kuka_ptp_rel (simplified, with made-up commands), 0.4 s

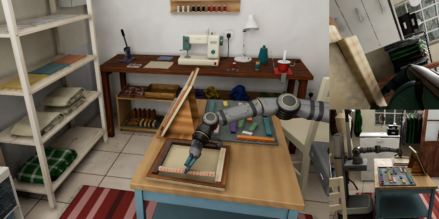R joints 10 80 57 40 1 44 -100, 668 229 45, 40 28 -87, 6 94 33, 10, tips 13 23 104, 13 54 105, 6 38 53. Torso joints 468. Base. Camera 536 1145 702, 21 -89 -40, -98 -21 -3

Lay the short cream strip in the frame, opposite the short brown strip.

PTP_REL {A1 1.70, A2 0.77, A3 1.02, A4 3.04, A5 0.14, A6 -2.89, A7 -2.88}
GRIP(0.0)
